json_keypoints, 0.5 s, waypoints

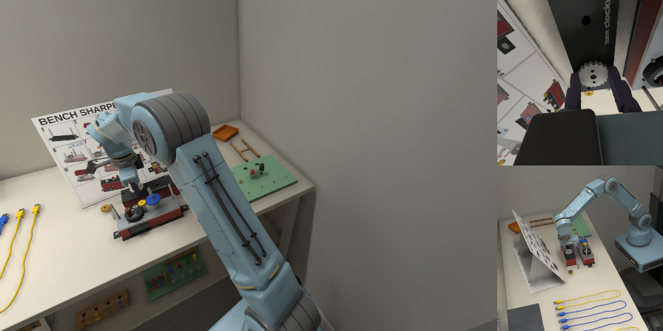R 616 95 71, 1 0 -100, -98 18 -1, 36. Base. Camera 5 130 549, 59 -50 -64, -64 -76 0
{"arm": {"points": [615.2, 94.7, 191.3, 643.6, 89.9, 71.4, 588.3, 100.2, 71.1]}, "base": [0.0, 0.0, 0.000]}

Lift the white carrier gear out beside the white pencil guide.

{"arm": {"points": [615.4, 94.9, 190.9, 651.2, 88.7, 71.1, 581.0, 101.8, 70.7]}, "base": [0.0, 0.1, 0.000]}
